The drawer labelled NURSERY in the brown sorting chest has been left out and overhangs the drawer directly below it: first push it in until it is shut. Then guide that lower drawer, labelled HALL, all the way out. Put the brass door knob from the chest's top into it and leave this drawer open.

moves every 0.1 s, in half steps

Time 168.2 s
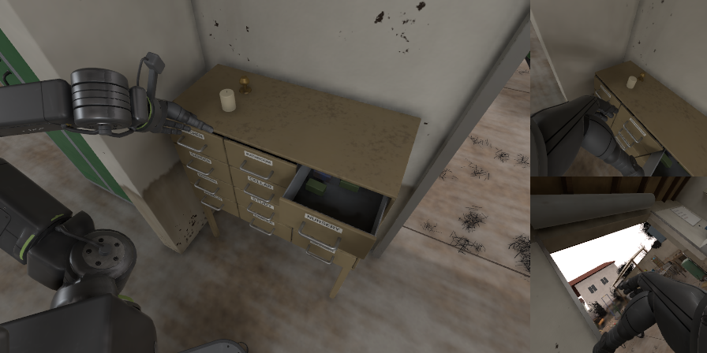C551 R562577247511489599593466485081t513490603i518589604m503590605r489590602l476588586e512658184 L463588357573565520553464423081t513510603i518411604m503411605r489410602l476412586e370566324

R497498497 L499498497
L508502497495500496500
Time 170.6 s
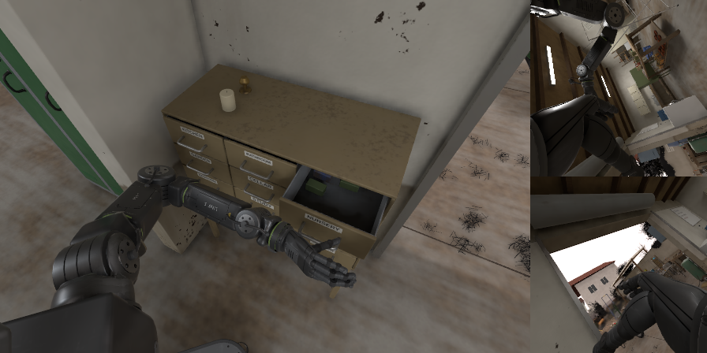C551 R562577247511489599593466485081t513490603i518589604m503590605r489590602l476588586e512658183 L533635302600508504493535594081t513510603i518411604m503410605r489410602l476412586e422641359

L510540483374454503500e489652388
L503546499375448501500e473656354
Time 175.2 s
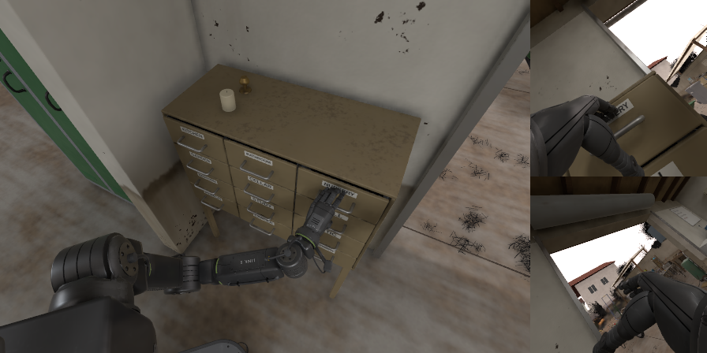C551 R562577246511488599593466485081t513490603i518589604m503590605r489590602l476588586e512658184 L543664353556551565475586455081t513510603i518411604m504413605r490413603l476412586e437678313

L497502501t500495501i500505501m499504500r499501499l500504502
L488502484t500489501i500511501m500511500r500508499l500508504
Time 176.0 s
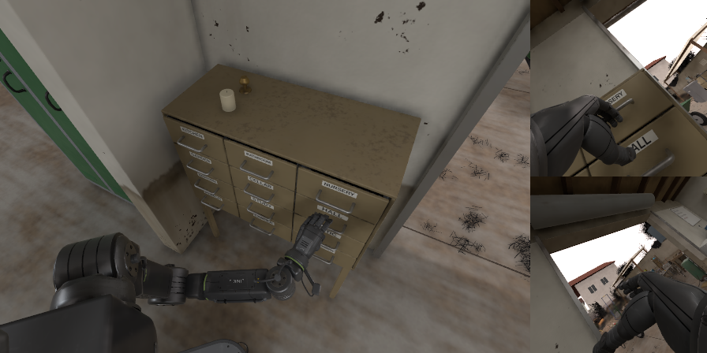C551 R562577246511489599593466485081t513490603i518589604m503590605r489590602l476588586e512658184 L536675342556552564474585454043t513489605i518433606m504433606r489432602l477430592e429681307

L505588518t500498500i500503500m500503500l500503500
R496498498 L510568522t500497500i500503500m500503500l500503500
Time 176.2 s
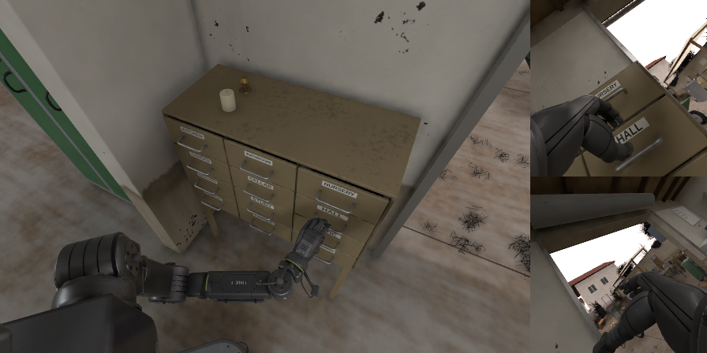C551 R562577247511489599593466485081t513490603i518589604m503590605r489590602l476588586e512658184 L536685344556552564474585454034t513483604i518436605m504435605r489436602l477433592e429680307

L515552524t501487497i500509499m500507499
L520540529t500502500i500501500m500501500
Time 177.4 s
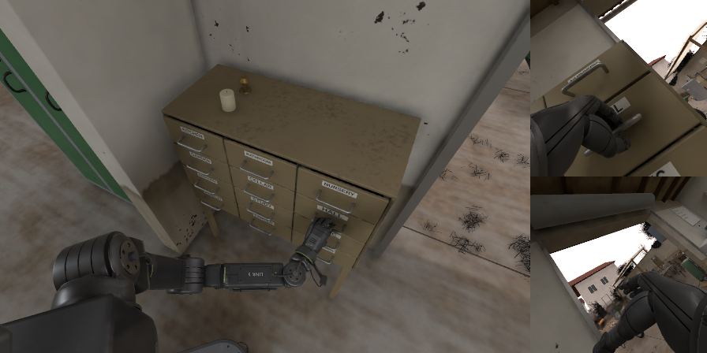C551 R562577246511489599593466485081t513490603i518589604m503590605r489590602l476588586e512658184 L545697354556552564474585454009t513473604i518453605m504451605r489453603l477448592e439678312

Lt500496500i500505500m500505500r500506500l500505500
Lt500496500i500505500m500505500l500505500
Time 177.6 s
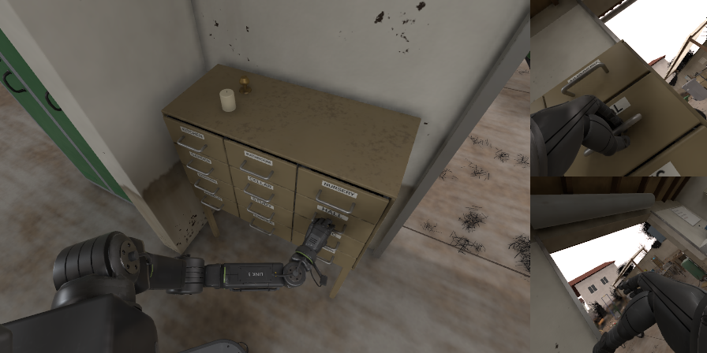C551 R562577246511489599593466485081t513490603i518589604m503590605r489590602l476588586e512658184 L545697354556552564474585454003t513471604i518455606m504454605r489457603l477451592e439678312

Lt500496500m500505500l500506500
L495500496t500496500i500502499
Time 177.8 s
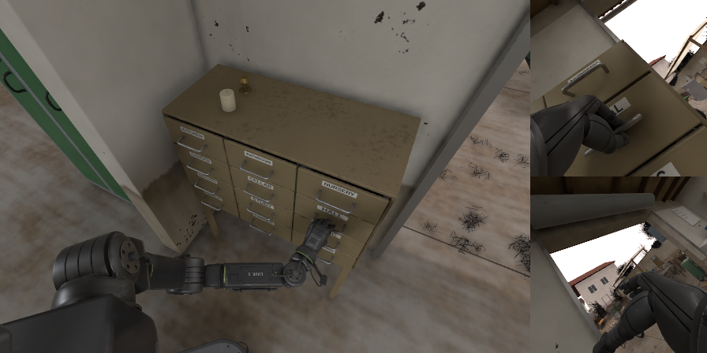C551 R562577246511489599593466485081t513490603i518589604m503590605r489590602l476588586e512658184 L545696354556552564474585454001t513469604i518454606m504457605r489458603l477453592e439678312

L487500479t500496500i500502499
L476500456t500496500
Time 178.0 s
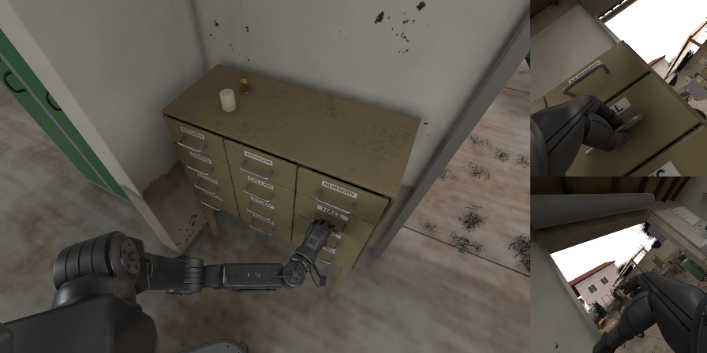C551 R562577247511489599593466485081t513490603i518589604m503590605r489590602l476588586e512658184 L544697353556552564474585454000t513466604i518453607m504458605r489458603l476452593e439679312

L460500427t500496498i499506498m500501499r500502500
L448498405t502484492i498515494m500505497r501504498l501505498
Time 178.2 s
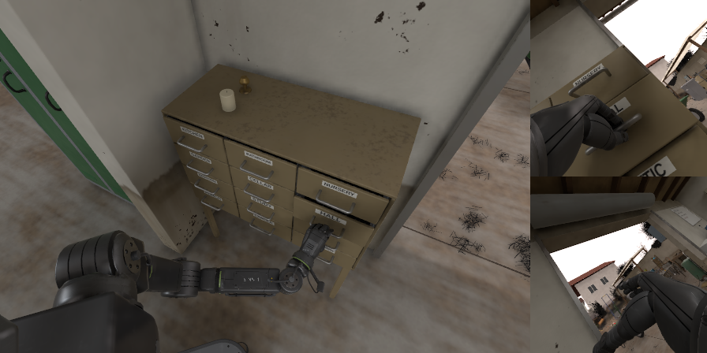C551 R562577247511489599593466486081t513490603i518589604m503590605r489590602l476588586e512658184 L541697348556552564473585454000t513465604i518453607m504458605r489458603l476452593e436679310

R495498496 L441498393t503473485i498522491m501509495r501506497e447510472
L439498387t504471483i498523489m501509495r501506497l502506498e448506475
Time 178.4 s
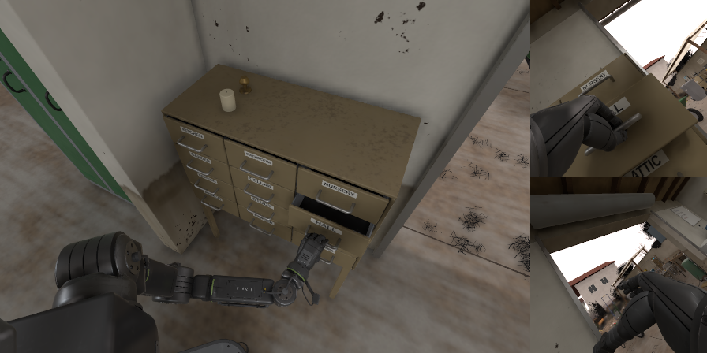C551 R562577247511489599593466485081t513490603i518589604m503590605r489590602l476588586e512658184 L537697340556552564473585454000t513463603i517455606m506460604r490460602l476453592e431681307

L437498386t504472483r501503498
L435498386r501502499l501504499
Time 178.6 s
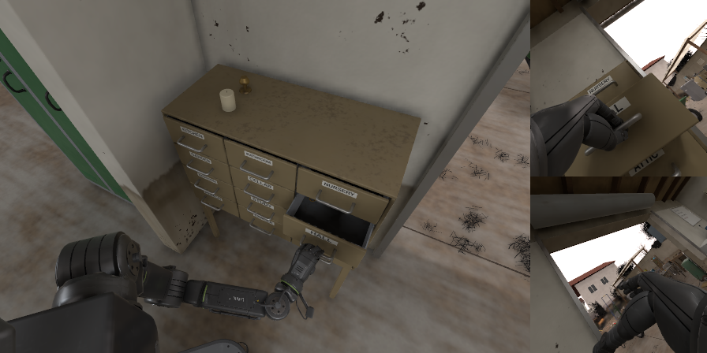C551 R562577247511489599593466485081t513490603i518589604m503590605r489590602l476588586e512658184 L532697331556552564473585454000t514463603i518455606m506461604r490461601l476454592e427681305

L436498384
L436498384i497520490r500501500
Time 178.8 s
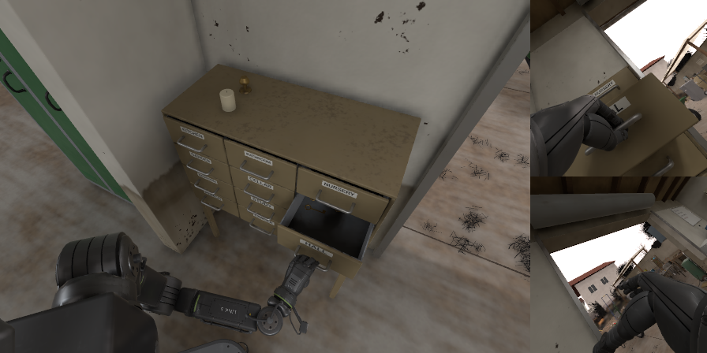C551 R562577247511489599593466485081t513490603i518589604m503590605r489590602l476588586e512658184 L527697323556552564473585454000t514463603i519455606m506461604r490460601l476453593e423681302

L438498385e453502433
R497498497 L437498386e456498432
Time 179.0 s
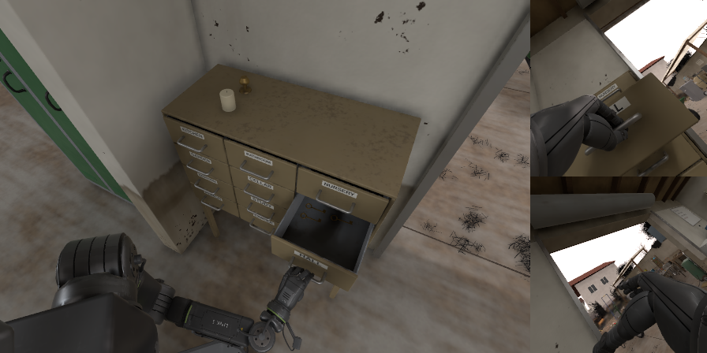C551 R562577247511489599593466485081t513490603i518589604m503590605r489590602l476588586e512658184 L522697314556552564473585454000t514463603i519455606m506461604r490460602l476453593e419682297

L442498395t502473484r500503499l501505498
L447498407
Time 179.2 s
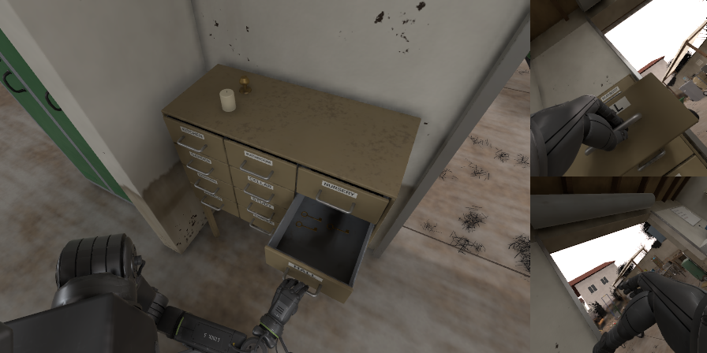C551 R562577247511489599593466485081t513490603i518589604m503590605r489590602l476588586e512658184 L517697306556552564473585454000t514463603i519455606m506461604r490460602l476453592e415681292

L459498425
L466498439e479496458
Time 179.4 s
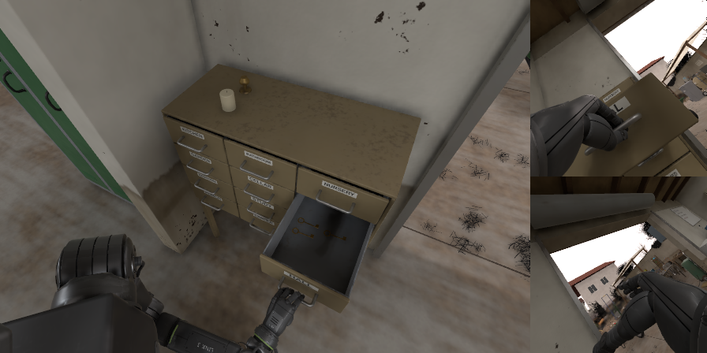C551 R562577247511489599593466485081t513490603i518589604m503590605r489590602l476588586e512658184 L514697301556552564473585454000t514463603i519455606m506461604r489461602l476454592e413681289

L472498450e482496461
L476498456
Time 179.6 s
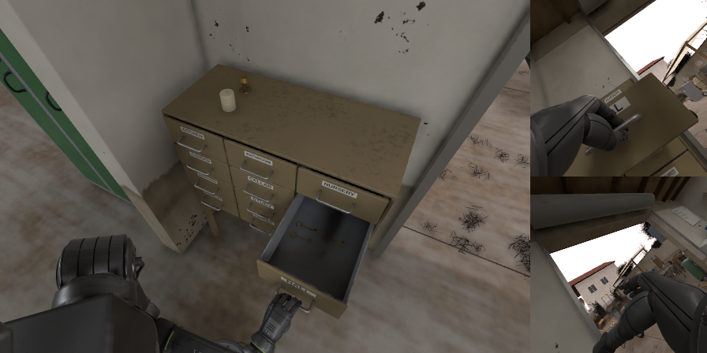C551 R562577247511489599593466485081t513490603i518589604m503590605r489590602l476588586e512658184 L513697298556552564473585454000t514463603i519455606m506461604r489461602l476454592e411680286

L483498469
hold
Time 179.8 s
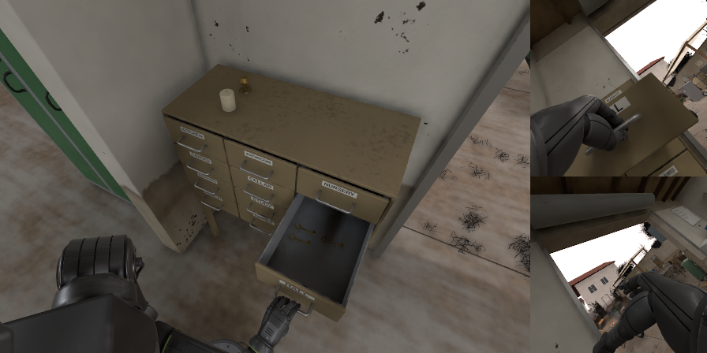C551 R562577247511489599593466485081t513490603i518589604m503590605r489590602l476588586e512658184 L512697296556552564474585454000t514463603i519455606m506461604r489460602l476453592e411680285

L491498485t503472483i497521490r501504498l501504499
hold
hold
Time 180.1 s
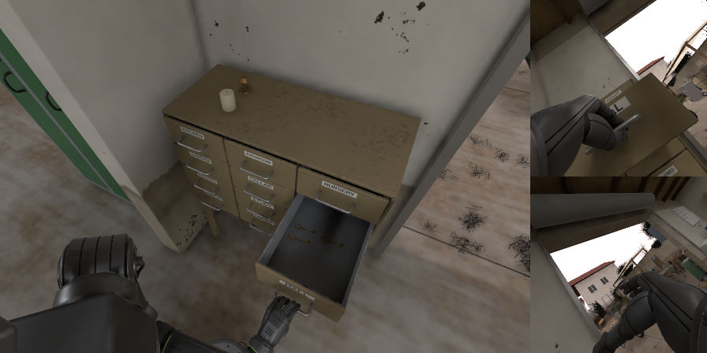C551 R562577247511489599593466486081t513490603i518589604m503590605r489590602l476588586e512658184 L512697296556552564473585454000t514462603i518454606m506460604r489460602l476453593e410680284

L492498488t501485493i498512496m498504498r501502499l501503499
L495498491t500501500i500501500m500501500r500501500l500501500
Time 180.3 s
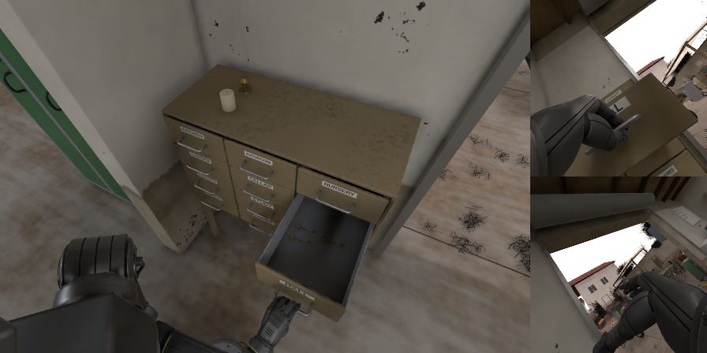C551 R562577247511489599593466485081t513490603i518589604m503590605r489590602l476588586e512658184 L512697296556552564473585454000t514463603i518452607m505460605r489460602l476452593e410680285

Lt500501500i500500499m500499500r500499500l500499500
L498498495t500501500i501499500r500499499l500498500
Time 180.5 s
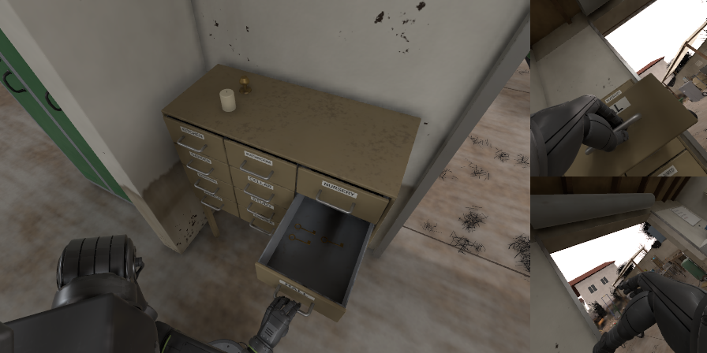C551 R562577247511489599593466485081t513490603i518589604m503590605r489590602l476588586e512658184 L511697296556552564474585454000t515464603i518451607m506458605r489458603l476450593e410680285

L499498497t500502500i500500499m501499499r500499499l500498500
L499496497t499503500i500499499m501498499r500497500l500498500
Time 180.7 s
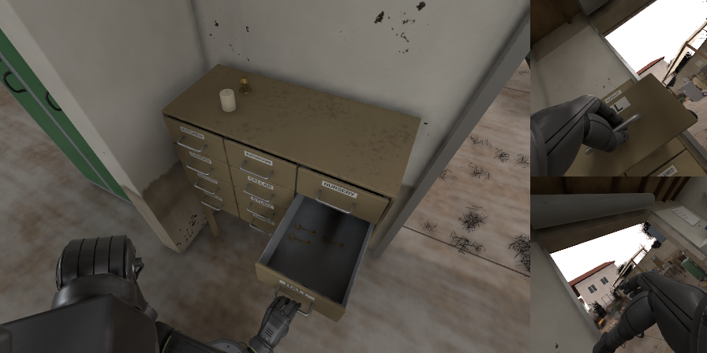C551 R562577247511489599593466485081t513490603i518589604m503590605r489590602l476588586e512658184 L512697296556552564474585454000t515465603i519451607m506458605r489457602l476449593e411680284

L487486485t499510501i500491499m500492499r500486500l499491499
L475476472t498516501i500484499m499478501r501480499l501489499e475490472
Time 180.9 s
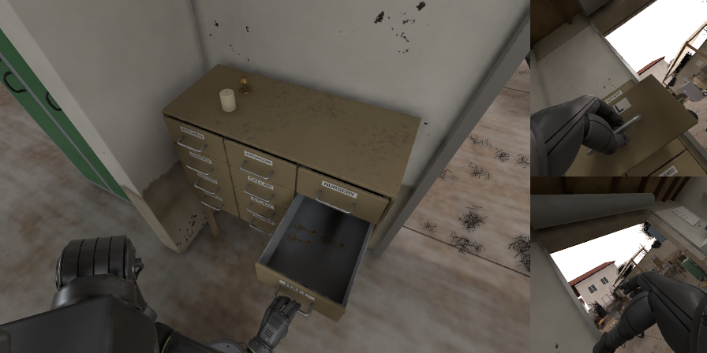C551 R562577247511489599593466485081t513490603i518589604m503590605r489590602l476588586e512658184 L511696295556552564474585454009t514470604i519446606m507451605r489449602l476444593e410680284

L465462460501500498500t499520501i499484498m498477499r501479499l501486499e463484455
R496498498 L461448459500500496500t499520501i499485499m498475497r501482500l499485499e460482456
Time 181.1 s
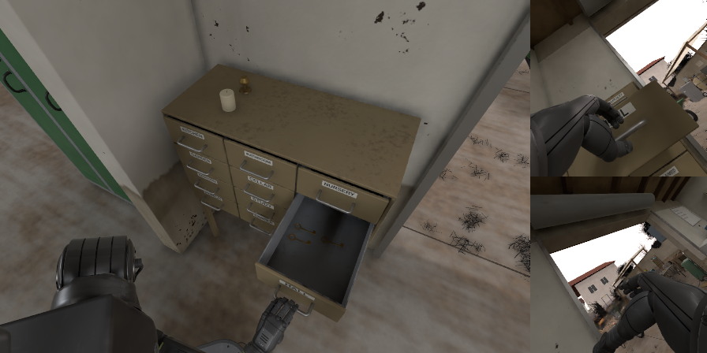C551 R562577246511489599593466485081t513490603i518589604m503590605r489590602l476588586e512658184 L508693291556552564474585454035t513483604i518435605m505435605r489436602l477435592e407679281

L472422479500498485500t500520500i499486500m497483499r500484500l500486499e472486474
L488394508500496476500t500517500i500486501m498487501r500486500l501487498
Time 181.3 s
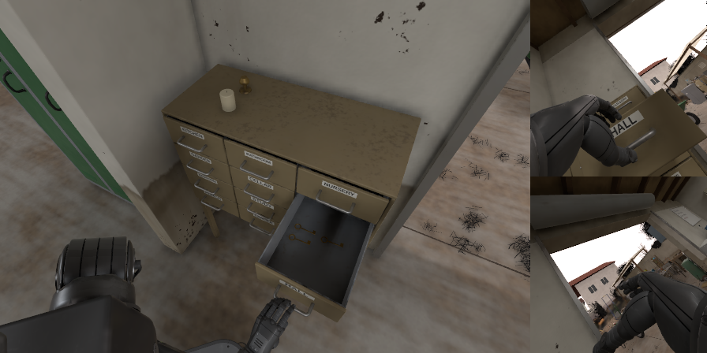C551 R562577246511488599593466485081t513490603i518589604m503590605r489590602l476588586e512658184 L506686289558550564478586453058t513495605i518426605m504423604r490426602l476425592e404678278

L496374544499492467500t500510499i500491500m499494501
L496366573498488464500t500505500m500498501l501495498
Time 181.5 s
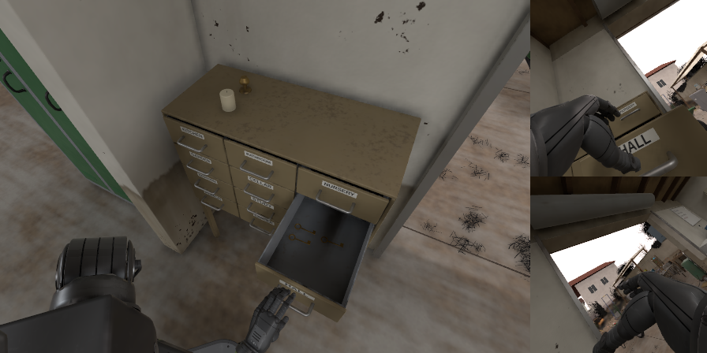C551 R562577246511488599593466485081t513490603i518589604m503590605r489590602l476588586e512658184 L506676293561545565486587452069t513501604i518420605m503419605r490420602l477421590e404677278

L494372602498482466500
L491384623497478468500
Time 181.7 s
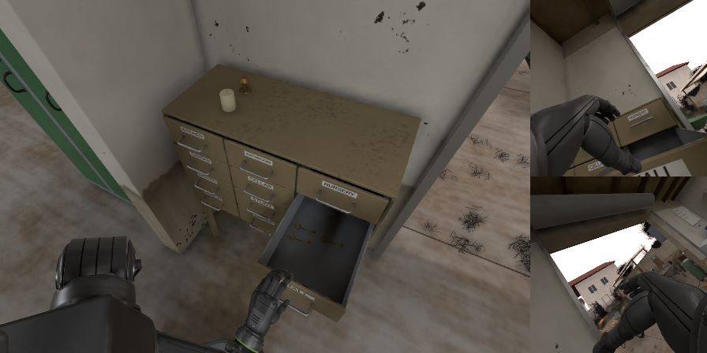C551 R562577246511489599593466485081t513490603i518589604m503590605r489590602l476588586e512658184 L506665301561540568497587451070t513502605i518419605m503419605r490419602l477419589e404678280

L489402642497476472500
L488418655497476477500e533514554
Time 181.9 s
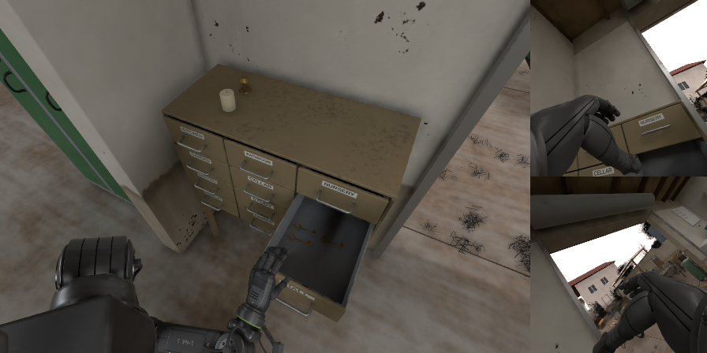C551 R562577246511489599593466485081t513490603i518589604m503590605r489590602l476588586e512658184 L505658313560537571506586450070t513502605i518419605m503419605r490419602l477418589e406679283

L488428661496476481500e539514559
L486434664497476483500
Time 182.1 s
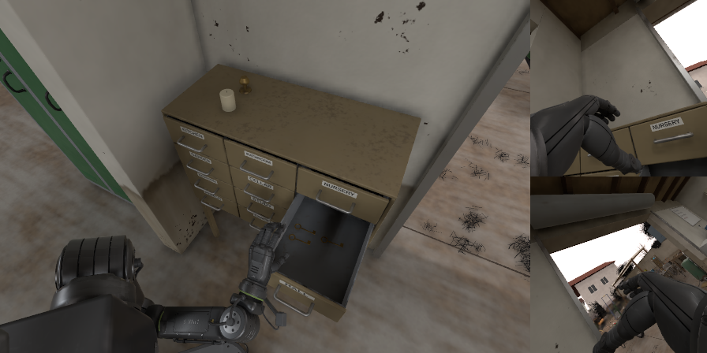C551 R562577246511489599593466485081t513490603i518589604m503590605r489590602l476588586e512658184 L504653323558535574512586450070t513502605i518419605m503419605r490419602l477418589e409680288

R497498501 L483438665496476485500
L481438667496478485500
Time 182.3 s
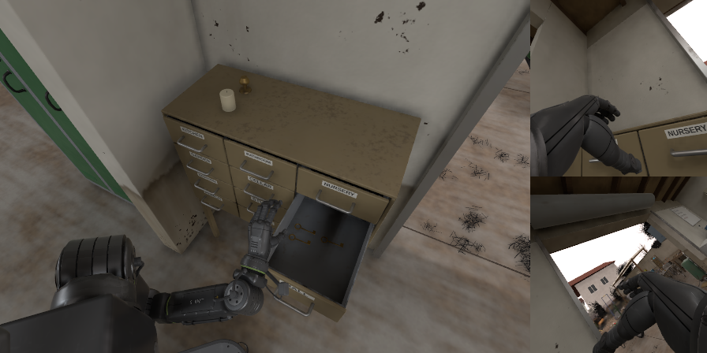C551 R562577246511489599593466485081t513490603i518589604m503590605r489590602l476588586e512658184 L503647340553534578520584450070t513502605i518419605m503419605r490419602l477418589e412681293

L477438665493478486500
L472436665491480485500e553500574
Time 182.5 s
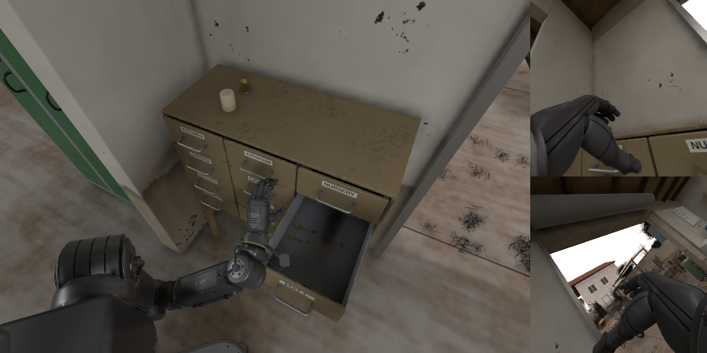C551 R562577246511489599593466485081t513490603i518589604m503590605r489590602l476588586e512658184 L502644350551533579525583449070t513502605i518419605m503419605r490419602l477418589e416681297

L469436663489480484500e554494581
L465434662489482484500e560490577
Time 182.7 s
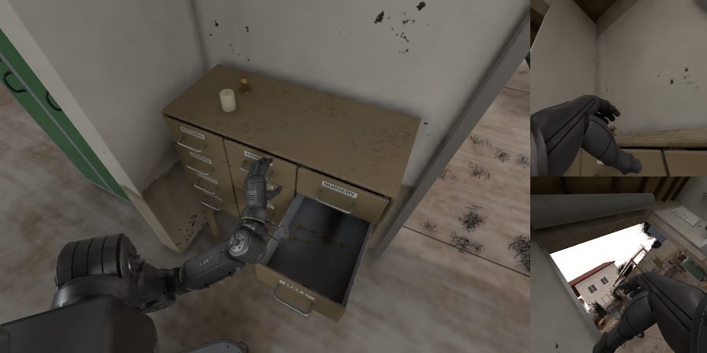C551 R562577247511489599593466485081t513490603i518589604m503590605r489590602l476588586e512658184 L499638367548534581532579448070t513502605i518419605m503419605r490419602l477418589e420681304

L461432662487484485500
L459432661485486485500
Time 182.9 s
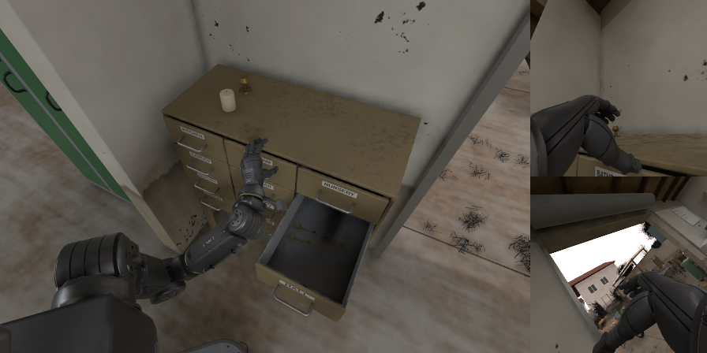C551 R562577247511489599593466485081t513490603i518589604m503590605r489590602l476588586e512658184 L496633380545535582537576447070t513502605i518419605m503419605r490419602l477418589e425680310

L454430661481488483500e554466596
L453430661480490482500e548456604
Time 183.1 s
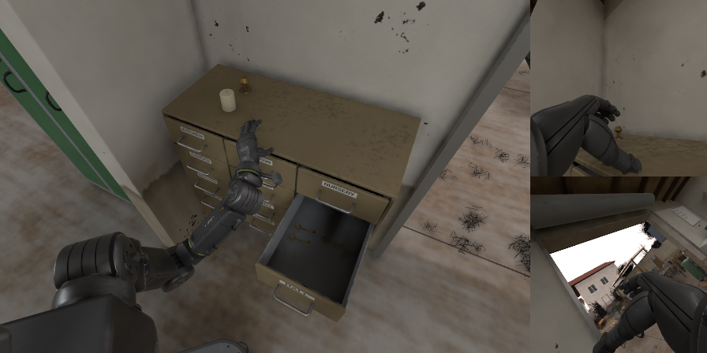C551 R562577247511489599593466485081t513490603i518589604m503590605r489590602l476588586e512658184 L494629390545537582541573445070t513502605i518419605m503419605r490419602l477418589e429678317

L450432662475494482500e541444610
L450434662471496483500e537432613
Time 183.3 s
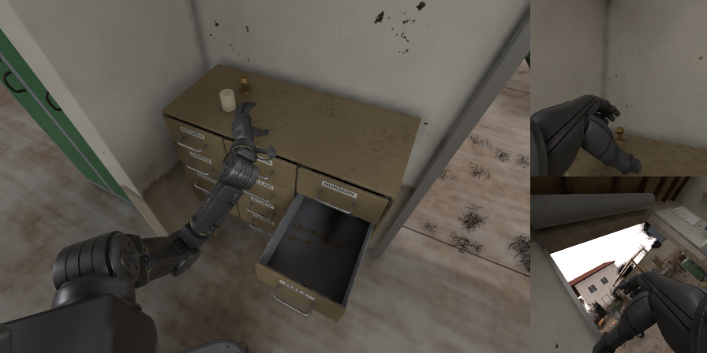C551 R562577247511489599593466485081t513490603i518589604m503590605r489590602l476588586e512658184 L490623407545541579546565440070t513502605i518419605m503419605r490419602l477418589e433674326

L449438663466500483500e533420613
L450442666460504482500e528406615
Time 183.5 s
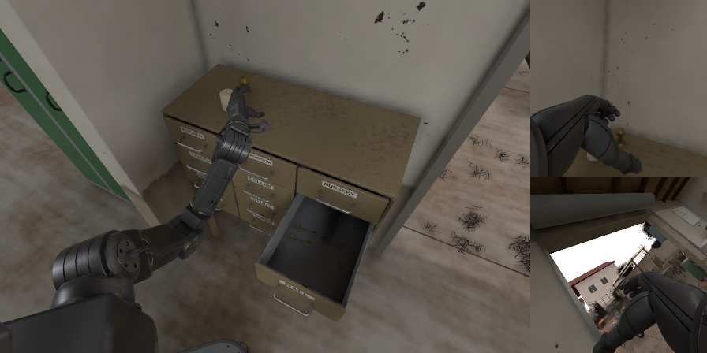C551 R562577247511489599593466485081t513490603i518589604m503590605r489590602l476588586e512658184 L487619416546545576548559436070t513502605i518419605m503419605r490419602l477418589e435668335

L453452670453510483500e521392615
L452462671447514485500e513374613
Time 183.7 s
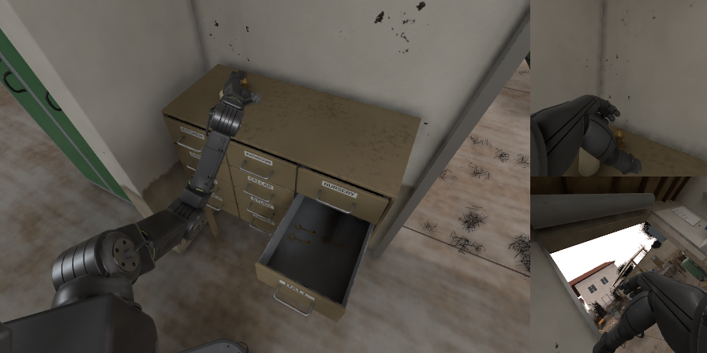C551 R562577247511489599593466485081t513490603i518589604m503590605r489590602l476588586e512658184 L483615434551554567549546426070t513502605i518419605m503419605r490419602l477418589e438660344

L444480665440516487500e494360607
L432496652437516489500e479350596
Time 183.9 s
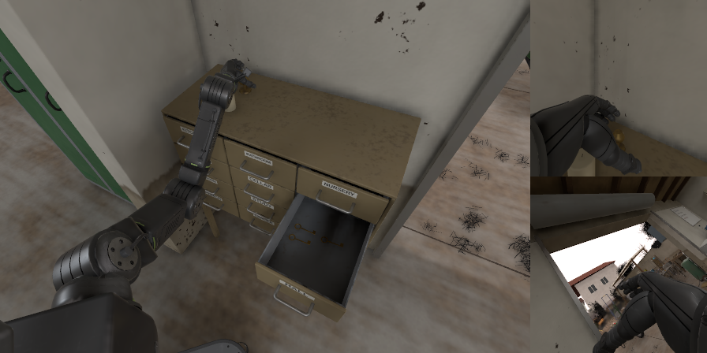C551 R562577247511489599593466485081t513490603i518589604m503590605r489590602l476588586e512658184 L480615447556563554546531417070t513502605i518419605m503419605r490419602l477418589e438649353

L418508625441512489500e471362575
L409514595449506491500
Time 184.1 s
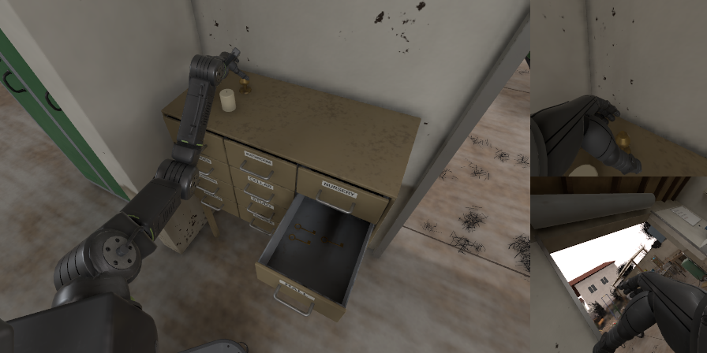C551 R562577247511489599593466485081t513490603i518589604m503590605r489590602l476588586e512658184 L474616458559569541543516411070t513502605i518419605m503419605r490419602l477418589e436637360

L416514566462502492500
L433512542472500494500
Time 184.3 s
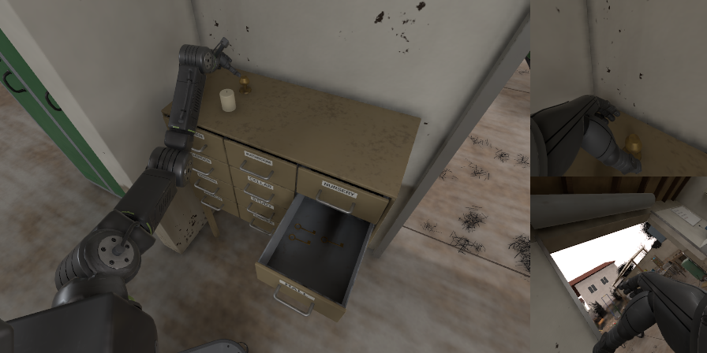C551 R562577247511489599593466486081t513490603i518589604m503590605r489590602l476588586e512658184 L469617462560572535543507410070t513502605i518419605m503419605r490419602l477418589e434629364

L455508522
hold
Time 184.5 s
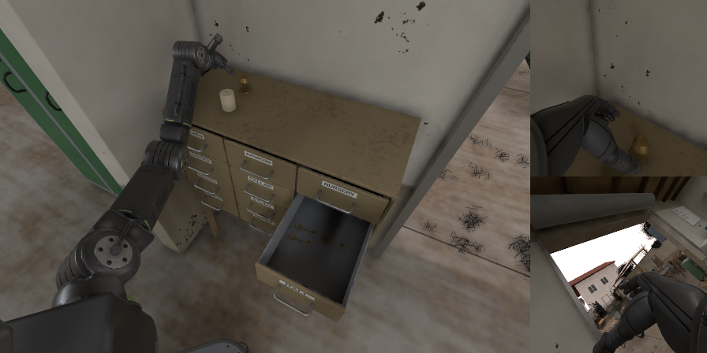C551 R562577247511489599593466485081t513490603i518589604m503590605r489590602l476588586e512658184 L464618465561573530543501410070t513502605i518419605m503419605r490419602l477418589e433624365

hold
hold
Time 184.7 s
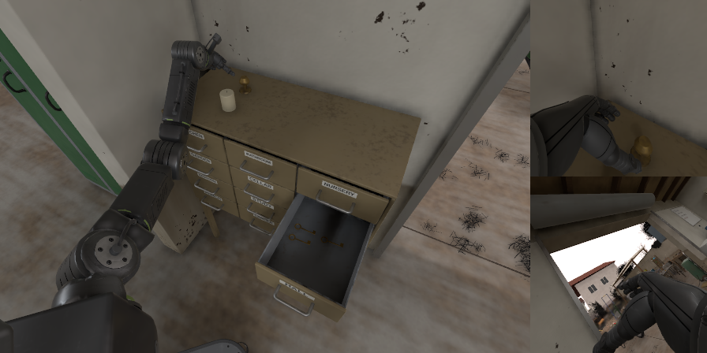C551 R562577247511489599593466485081t513490603i518589604m503590605r489590602l476588586e512658184 L464619465561573530543500410070t513502605i518419605m503419605r490419602l477418589e432624366

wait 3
L500496496
hold
L498496495
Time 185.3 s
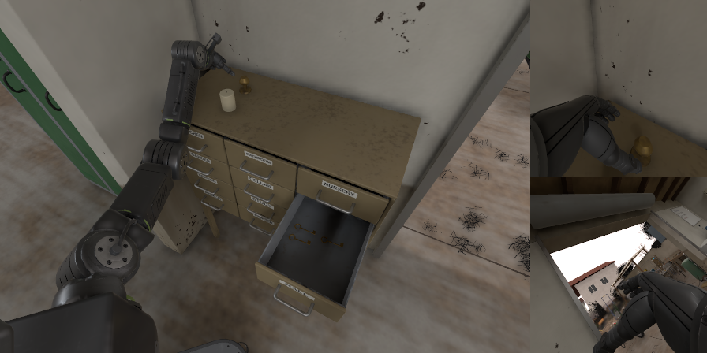C551 R562577247511489599593466485081t513490603i518589604m503590605r489590602l476588586e512658184 L464618465561573530543500410070t513502605i518419605m503419605r490419602l477418589e432624366

L498496495
hold
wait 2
